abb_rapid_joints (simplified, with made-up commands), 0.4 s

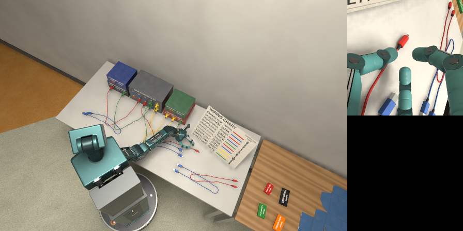R joints 86 29 64 -16 -50 116, -20 -589 857, -75 -35 -56, -62 66 42, 24, tips 0 -21 153, 18 10 153, -18 10 152. Torso joints 680. Base. Camera -364 -35 2449, 34 -33 -88, -58 -81 8
MoveAbsJ [86.3,29.3,64.3,-16.5,-50.3,116.5], v10, fine, tool0;
g_MoveTo 24.4;
Set_thumb [0.0,-20.7,152.6];
Set_index [17.7,10.2,152.7];
Set_middle [-17.6,10.2,152.3];
Set_torso [679.9];
Set_base [0.0,0.0,0.0];

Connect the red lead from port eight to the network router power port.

MoveAbsJ [87.7,30.2,61.7,-15.7,-48.2,115.3], v30, fine, tool0;
g_MoveTo 24.8;
Set_thumb [0.0,-21.1,152.5];
Set_index [17.7,10.3,152.7];
Set_middle [-18.2,10.7,152.2];
